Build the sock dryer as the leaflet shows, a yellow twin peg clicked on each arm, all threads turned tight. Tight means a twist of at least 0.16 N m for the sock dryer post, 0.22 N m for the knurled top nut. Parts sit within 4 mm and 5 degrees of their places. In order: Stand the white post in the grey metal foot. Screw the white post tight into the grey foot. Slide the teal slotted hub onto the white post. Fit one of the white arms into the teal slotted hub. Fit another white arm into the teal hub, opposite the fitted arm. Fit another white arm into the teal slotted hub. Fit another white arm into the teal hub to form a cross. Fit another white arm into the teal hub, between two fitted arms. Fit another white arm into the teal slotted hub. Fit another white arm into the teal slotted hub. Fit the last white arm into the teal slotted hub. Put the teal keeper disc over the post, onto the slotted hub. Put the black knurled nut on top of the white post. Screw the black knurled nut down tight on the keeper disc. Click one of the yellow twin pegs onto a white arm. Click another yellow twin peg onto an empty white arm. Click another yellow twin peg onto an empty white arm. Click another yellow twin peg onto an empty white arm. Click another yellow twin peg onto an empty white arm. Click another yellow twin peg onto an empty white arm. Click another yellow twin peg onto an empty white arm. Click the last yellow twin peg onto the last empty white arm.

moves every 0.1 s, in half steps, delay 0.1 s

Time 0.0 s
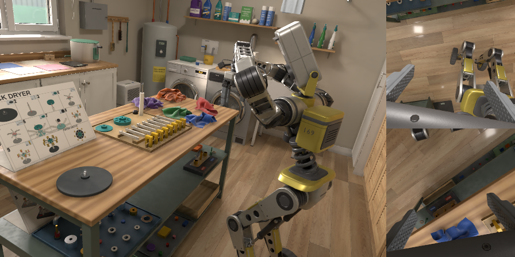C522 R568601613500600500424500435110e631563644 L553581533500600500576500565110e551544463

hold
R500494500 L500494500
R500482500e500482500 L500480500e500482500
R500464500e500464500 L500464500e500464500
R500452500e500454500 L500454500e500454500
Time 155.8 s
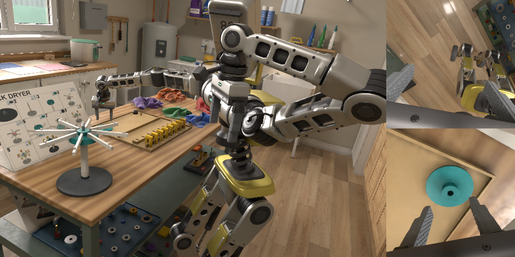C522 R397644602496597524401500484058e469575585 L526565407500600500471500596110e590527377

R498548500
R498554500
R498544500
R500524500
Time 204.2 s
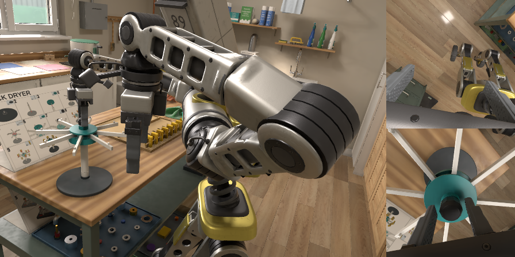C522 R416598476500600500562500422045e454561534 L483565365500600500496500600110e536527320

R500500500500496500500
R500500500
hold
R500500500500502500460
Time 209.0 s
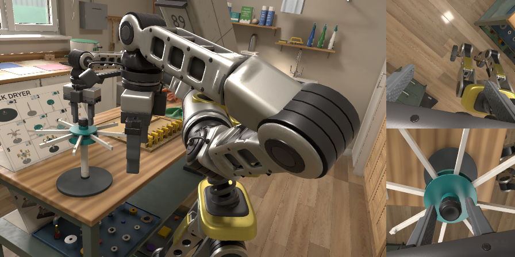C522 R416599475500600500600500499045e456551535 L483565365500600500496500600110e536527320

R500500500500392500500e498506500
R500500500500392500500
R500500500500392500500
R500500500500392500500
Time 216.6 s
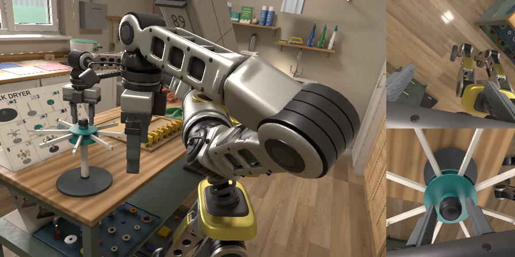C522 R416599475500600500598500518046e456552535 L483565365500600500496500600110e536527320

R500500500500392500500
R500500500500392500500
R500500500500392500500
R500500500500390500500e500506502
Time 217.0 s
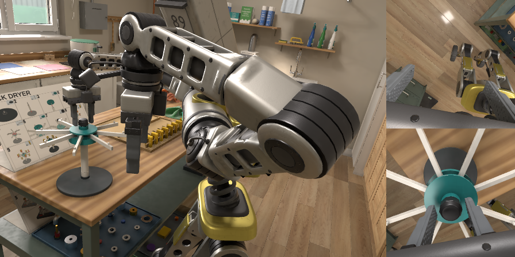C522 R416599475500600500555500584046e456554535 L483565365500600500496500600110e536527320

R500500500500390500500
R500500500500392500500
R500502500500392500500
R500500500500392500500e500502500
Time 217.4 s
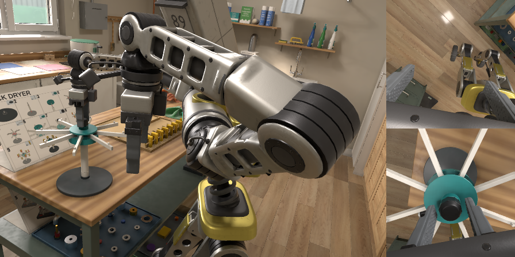C522 R416599475500600500477500597046e455556534 L483565365500600500496500600110e536527320

R500500500500392500500
R500500500498392500500
R500500500498392500500
R500500500500392500500
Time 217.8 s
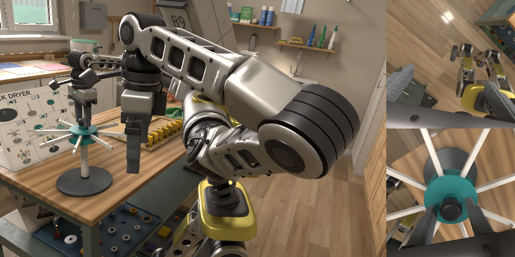C522 R416599475500600500419500559046e455556535 L483565365500600500496500600110e536527320

R500500500500392500500
R500500500500392500500e500500500
R500500500500392500500
R500500500500392500500
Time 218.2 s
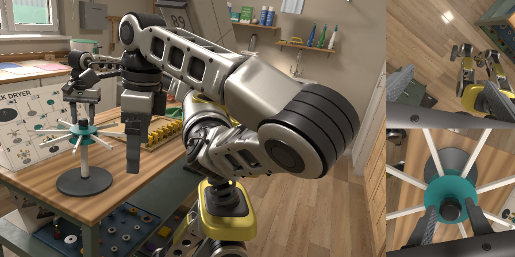C522 R416599475500600500404500473046e455558535 L483565365500600500496500600110e536527320

R500502500500392500500
R500500500500392500500
R500500500500392500500
R500500500500390500500
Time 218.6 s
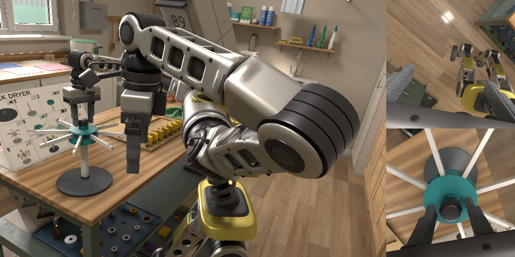C522 R416599476500600500444500417046e455559534 L483565365500600500496500600110e536527320

R500500500500390500500e500500500
R500500500500392500500
R500500500500392500500
R500500500500400500500
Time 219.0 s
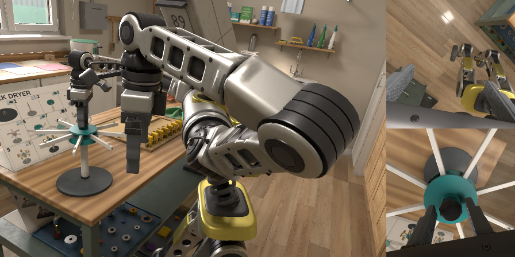C522 R416599475500600500522500402046e455560534 L483565365500600500496500600110e536527320

R500500500500436500500
R500500500
hold
hold
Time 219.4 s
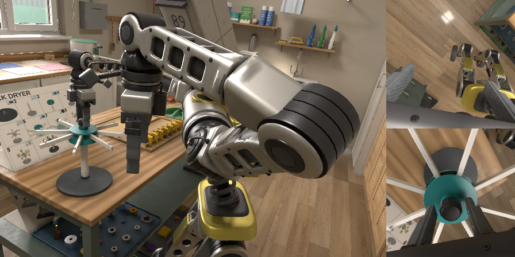C522 R416599475500600500565500424046e454561534 L483565365500600500496500600110e536527320

R500500500500500500460
R500500500500500500460
R500500500500500500462
hold
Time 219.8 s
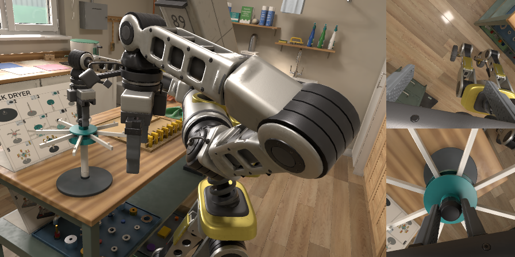C522 R416599475500600500565500424033e454561534 L483565365500600500496500600110e536527320

R500500500500524500500
R500500500500568500500
R500500500500598500500
R500500500500606500500e502488500
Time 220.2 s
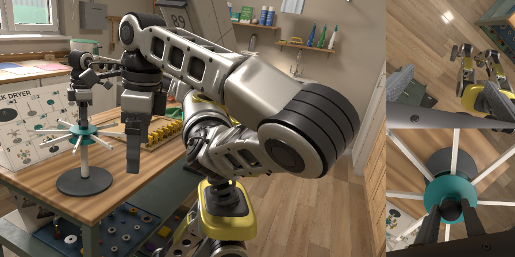C522 R416599475500600500537500407033e454561534 L483565365500600500496500600110e536527320

R500500500500608500500
R500500500500610500500
R498500500500608500500
R500500500500608500500
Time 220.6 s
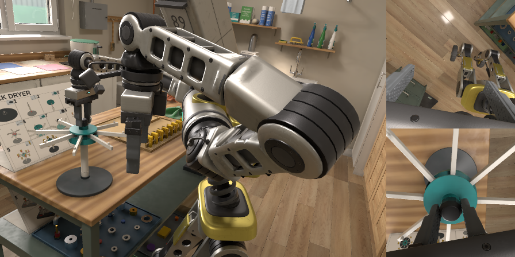C522 R416599475500600500450500413033e455559534 L483565365500600500496500600110e536527320

R500500500500608500500
R500500500500608500500
R500500500500608500500e502488500
R500500500500608500500
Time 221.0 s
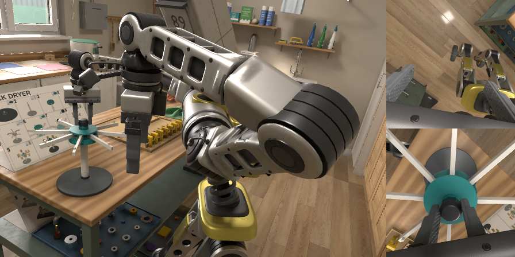C522 R416599475500600500406500466033e455559534 L483565365500600500496500600110e536527320

R500500500500610500500
R500500500500610500500
R500500500500608500500
R500500500500608500500
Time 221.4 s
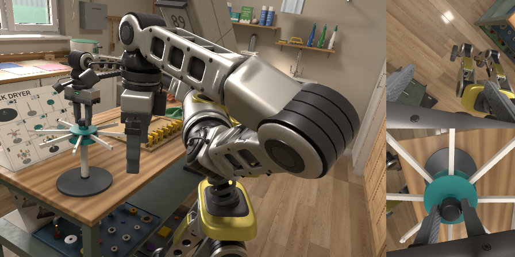C522 R416599475500600500416500554033e455557535 L483565365500600500496500600110e536527320

R500500500500608500500
R500500500500608500500e502490500
R500500500500608500500
R500500500500608500500
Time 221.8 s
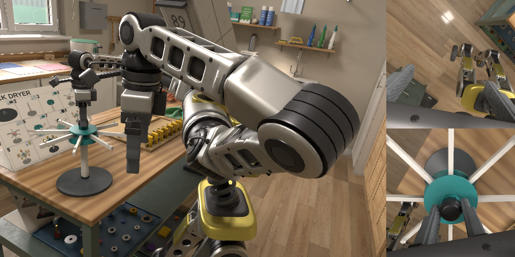C522 R416599475500600500480500598033e455555535 L483565365500600500496500600110e536527320

R500500500500608500500
R500500500500610500500e502486498
R500500500500610500500
R500500500500608500500
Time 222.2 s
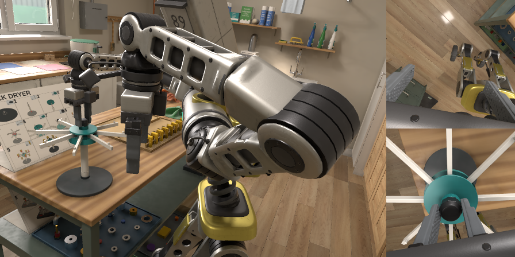C522 R416599475500600500549500587033e456554535 L483565365500600500496500600110e536527320

R500500500500608500500
R500500500500608500500
R500500500500608500500
R500500500500608500500
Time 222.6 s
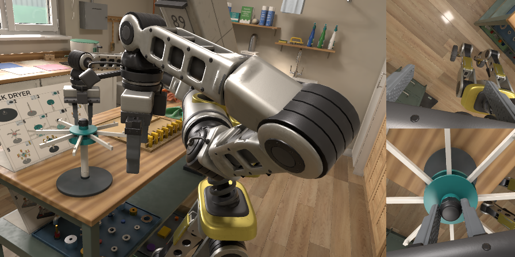C522 R416599475500600500599500515033e456552535 L483565365500600500496500600110e536527320

R500500500500584500500
R500500500500542500500
hold
hold
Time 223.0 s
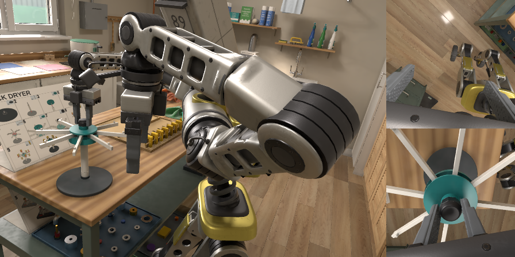C522 R416599475500600500597500477033e456551535 L483565365500600500496500600110e536527320

R500500500500500500512
hold
hold
hold
R500500500500492500500
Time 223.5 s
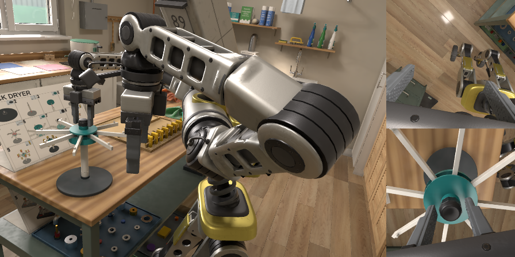C522 R416599475500600500597500477045e456551535 L483565365500600500496500600110e536527320

R500500500500454500500e500494498
R500500500500414500500
R498500500500396500500
R500500500500394500500
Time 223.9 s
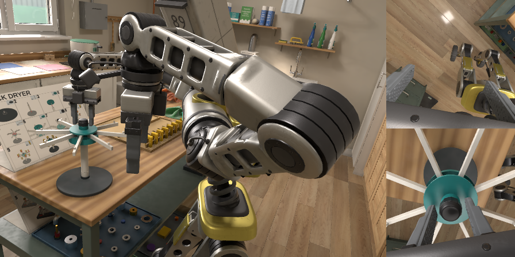C522 R416599475500600500598500519045e456552535 L483565365500600500496500600110e536527320

R500500500500392500500
R500500500500392500500
R500500500500392500500
R500500500500392500500
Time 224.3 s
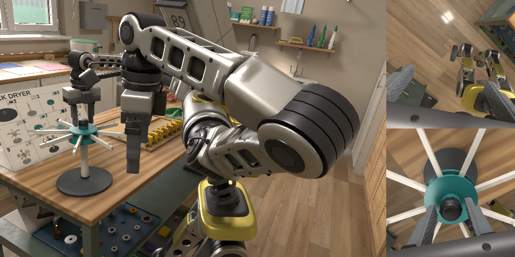C522 R416599475500600500563500578045e456553535 L483565365500600500496500600110e536527320

R500500500500392500500
R500500500500392500500e500500500
R500500500500390500500
R500500500500390500500
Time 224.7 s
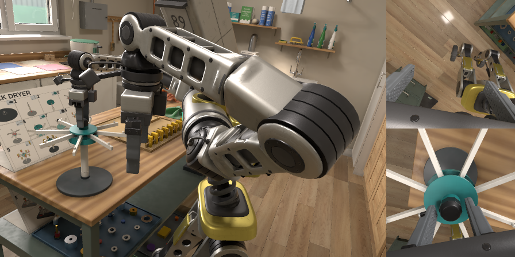C522 R416599475500600500477500597045e455555535 L483565365500600500496500600110e536527320

R500500500500392500500
R500500500500392500500
R500500500500392500500
R500500500500392500500
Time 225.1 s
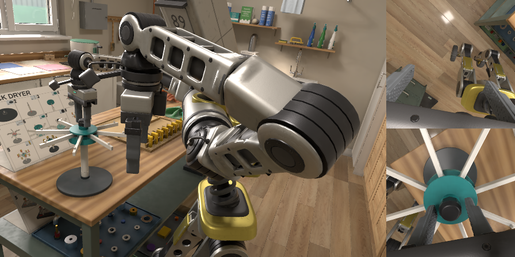C522 R416599475500600501414500550045e455557534 L483565365500600500496500600110e536527320

R500500500498392500500
R500502500500392500500e500502500
R500500500500392500500
R500498500500392500500
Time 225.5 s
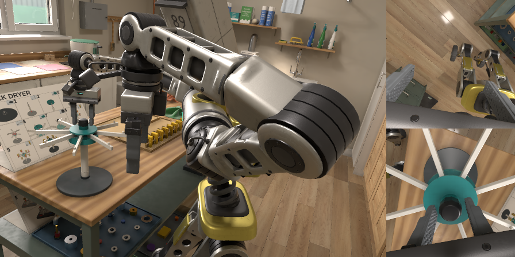C522 R416600475500600500404500473045e455558535 L483565365500600500496500600110e536527320

R500500500500392500500
R500500500500392500500
R500500500500392500500
R500500500500392500500e498500498
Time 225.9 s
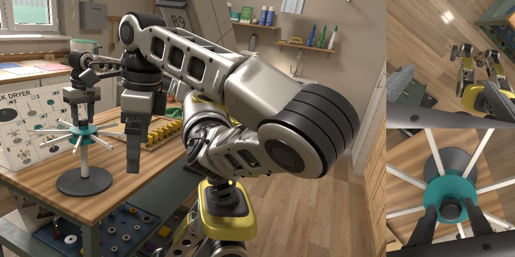C522 R416599475500600500445500417045e455560535 L483565365500600500496500600110e536527320

R500500500500392500500
R500500500500392500500
R500502500502392500500
R500500500502398500500
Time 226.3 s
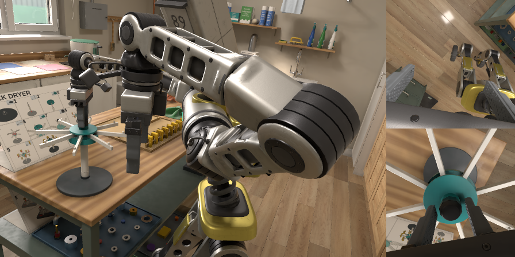C522 R416599475500600500531500405045e454561534 L483565365500600500496500600110e536527320

R500500500500436500500
R500500500500476500500
hold
hold
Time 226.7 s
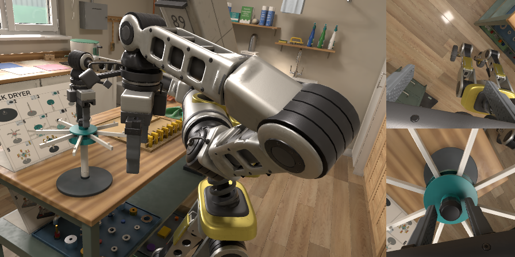C522 R416599475500600500566500424045e454561534 L483565365500600500496500600110e536527320

R500500500500502500460
R500500500500502500460
R500500500500500500460
R500500500500500500490
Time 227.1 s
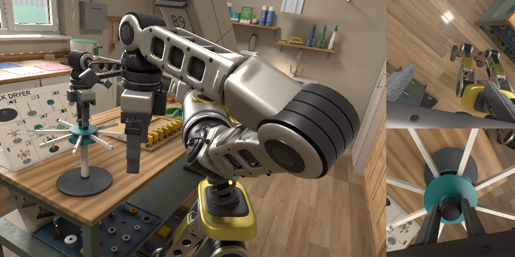C522 R416599475500600500565500424032e454561534 L483565365500600500496500600110e536527320

R500500500500508500490
R500500500500544500490
R500500500500584500500e502488500
R500500500500604500500
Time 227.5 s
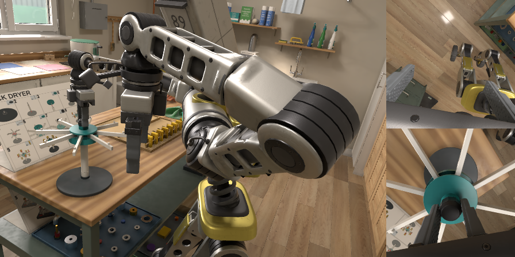C522 R416599475500600500554500416032e454561534 L483565365500600500496500600110e536527320

R500500500500608500500
R500500500500608500500
R500500500500606500500
R500500500500606500500
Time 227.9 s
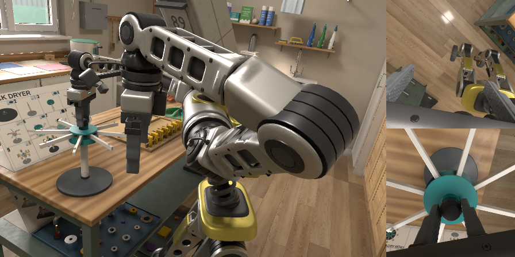C522 R416599475500600500479500402032e455560534 L483565365500600500496500600110e536527320

R500500500500608500500
R500500500500608500500
R500500500500608500500e502488500
R500500500500608500500
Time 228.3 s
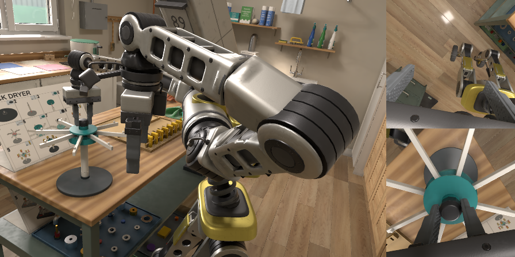C522 R416599475500600500410500455032e455558534 L483565365500600500496500600110e536527320

R500500500500608500500
R500500500500608500500
R500500500500606500500
R500500500500606500500
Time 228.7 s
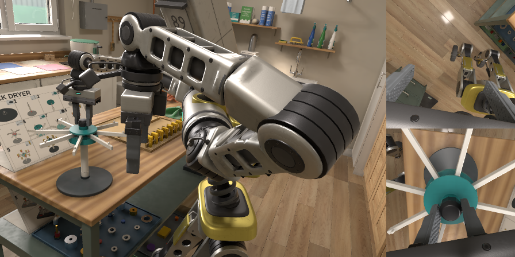C522 R416600475500600500406500534032e455557535 L483565365500600500496500600110e536527320

R500500500500608500500
R500500500500608500500e502488500
R500500500500608500500
R500500500500608500500
